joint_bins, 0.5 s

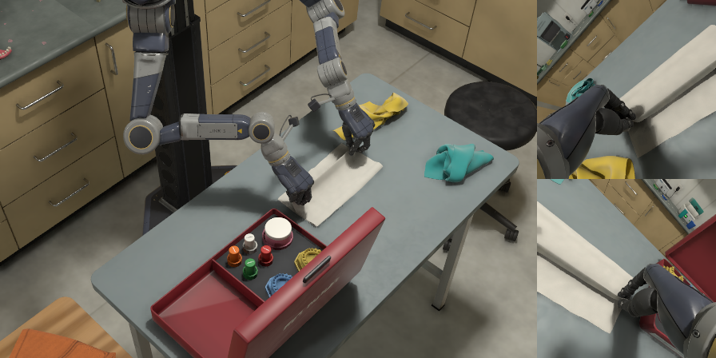R joints 51 34 -91 91 9 -62 43, 504 -126 838, 0 0 -100, 100 7 0, 0, tips 15 36 125, 23 49 125, 8 51 126, -10 43 56, -22 42 51. L joints 49 37 -94 92 10 -62 49, 501 117 837, 0 0 -100, -100 6 0, 0, tips 13 -40 125, 24 -48 125, 2 -50 125, -10 -43 56, -22 -42 51. Torso joints 654. Base. Camera 1310 -1147 2353, -45 50 -74, 74 67 0

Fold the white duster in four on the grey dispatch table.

96 169 166 137 166 96 127 0 128 128 128 128 128 128 128 128 128 128 128 128 128 128 128 97 167 167 136 165 100 122 0 128 128 128 128 128 128 128 128 128 128 128 128 128 128 128 129 128 128 128
